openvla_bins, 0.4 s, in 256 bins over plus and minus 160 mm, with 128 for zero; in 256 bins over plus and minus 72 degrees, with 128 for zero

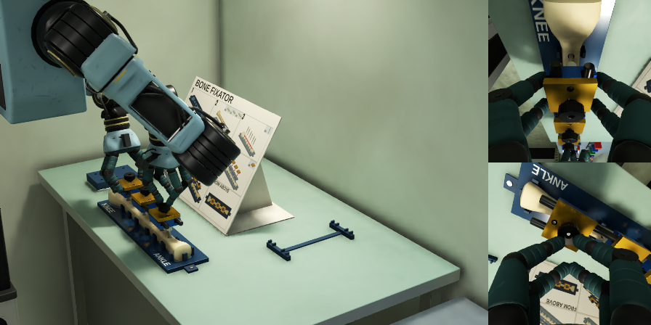R -165 74 1628, 5 90 44, -86 -18 47, 8, tips 17 -13 130, 19 11 129, -19 5 127, -19 -6 128. L -276 53 1777, 19 98 8, 85 -20 49, 48, tips 19 33 131, 19 -30 131, -19 -31 131, -19 33 131. Base. Camera 795, 0 -93 -37

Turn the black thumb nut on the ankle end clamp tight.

128 128 128 128 128 128 112 128 103 134 128 161 139 128 158 138 128 98 138 128 128 128 128 128 128 154 128 138 128 128 115 129 128 116 129 128 139 129 128 128 128
